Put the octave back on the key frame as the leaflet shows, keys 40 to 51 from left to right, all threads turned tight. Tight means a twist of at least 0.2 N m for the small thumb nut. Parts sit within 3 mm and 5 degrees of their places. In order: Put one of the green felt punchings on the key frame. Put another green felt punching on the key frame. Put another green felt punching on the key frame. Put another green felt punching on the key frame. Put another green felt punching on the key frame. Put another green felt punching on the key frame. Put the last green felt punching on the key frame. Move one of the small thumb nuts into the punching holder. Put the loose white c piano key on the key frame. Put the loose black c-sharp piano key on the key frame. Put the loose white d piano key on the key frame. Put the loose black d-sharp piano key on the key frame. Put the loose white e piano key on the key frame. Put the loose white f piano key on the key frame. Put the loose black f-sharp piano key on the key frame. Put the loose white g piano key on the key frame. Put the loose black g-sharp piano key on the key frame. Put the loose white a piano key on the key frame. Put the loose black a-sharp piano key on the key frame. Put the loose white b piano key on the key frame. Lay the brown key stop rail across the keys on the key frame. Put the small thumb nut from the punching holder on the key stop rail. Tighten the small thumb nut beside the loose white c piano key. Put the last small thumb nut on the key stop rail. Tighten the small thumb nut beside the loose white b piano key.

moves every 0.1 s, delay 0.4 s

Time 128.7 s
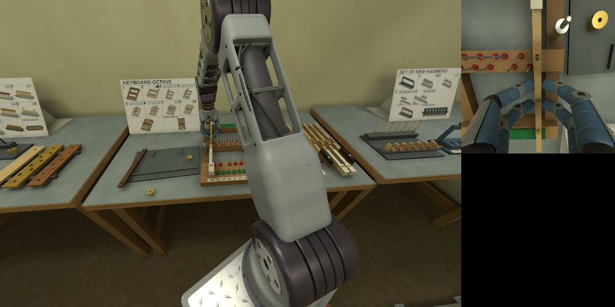C542 R475620419500600500400500491013t518485645i518514645m482514645r482485645e503505346 E465543

R500499500t500499500r500499501
R500493500i500501500
R501485499
R507474497
R516468494t500501500i500499500m500499500r500501500
R530475488t500502500i500495499m500497499r500504499
R543487482t500506498i500489496m500490496r500511496
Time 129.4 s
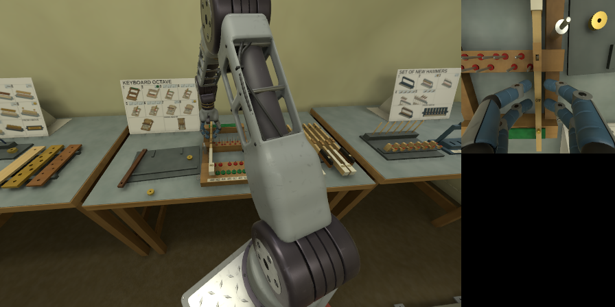C542 R475619419500600500400500491019t518483646i518517647m482517646r482482646e503505346 E465543

R552495479t500500501i500499500m500499500r500501500
R555499477t500499501i500503501m500502501r500497501
R556501477500499500500
R556501476r500497501
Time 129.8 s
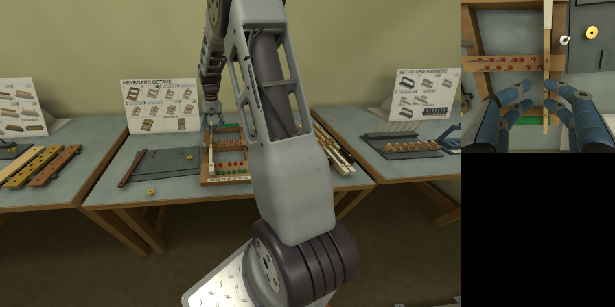C542 R482608416500600500400500491017t518483646i518517647m482517646r482483646e508497340 E465543

R556501476
R556501477
R556501477
R556501477
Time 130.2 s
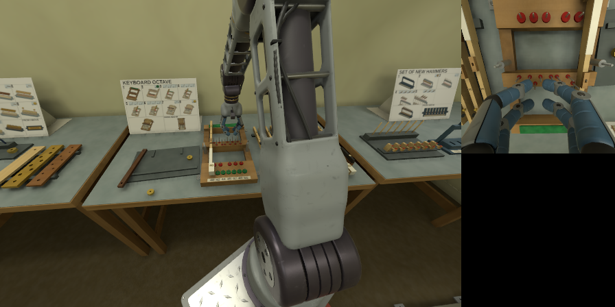C542 R505607407499600501401499490015t518484647i518515646m482515646r482484646e519489332 E465543

R555501476499499499500
R555502477
R551505478
R545509481
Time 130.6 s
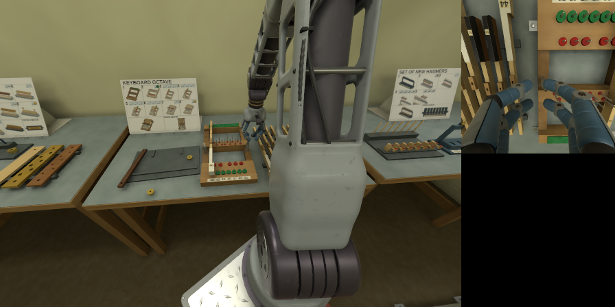C542 R529608397499600501401499490016t518484647i518516647m482516646r482484647e530484325 E465543

R532517487
R519525492
R508523496
R503516499
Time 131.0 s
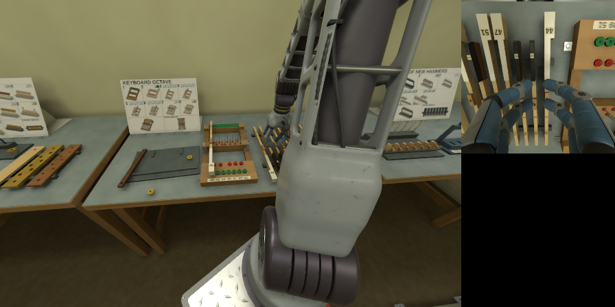C542 R552609387499600500401500489016t518484647i518516647m482516646r482484647e539482320 E465543

R500508500500500500500
R500503500
hold
hold
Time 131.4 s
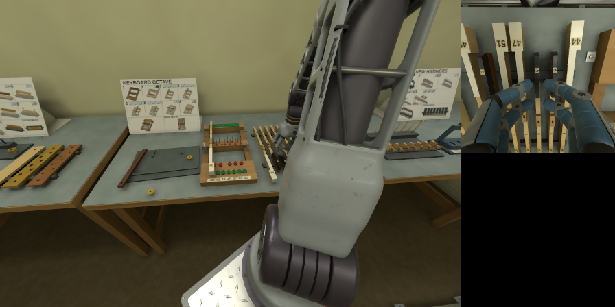C542 R562617383500600500401500489016t518484647i518516647m482516646r482484647e545485323 E465543

hold
R500505499
R500510499t500502500i500498500m500499501r500502500
R500512499t500505500i500495500m500496500r500505500
R501510499501500500500t500505500
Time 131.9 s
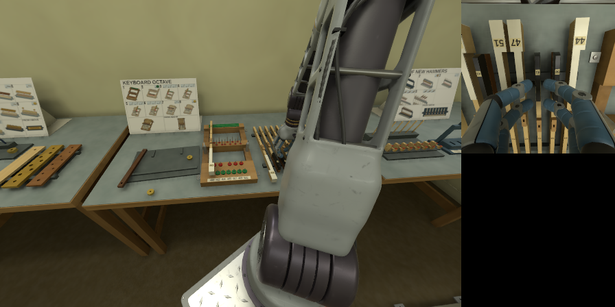C542 R562619383500600500401500489016t518484647i518516647m482516646r482484647e545485324 E465543

R501507500t500505500i500495500m500495500r500505500
Rt500505500i500495500m500495500r500505500
Rt500501500i500499500m500498500r500505500
Rt500505498i500492497m500493497r500507497
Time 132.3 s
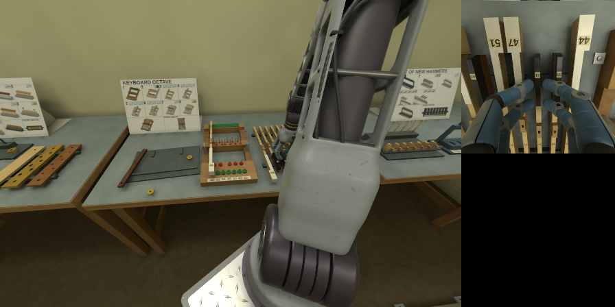C542 R562623383500600500401500489011t518487647i518514647m482514647r482486647e546487326 E465543

R500500500t500516492i500477488m500478489r500521489
Rt500525485i500465477m500466478r500533478
Rt500527483i500462474m500463475r500536475
Ri500463475
R500499500m500464476
R500492500
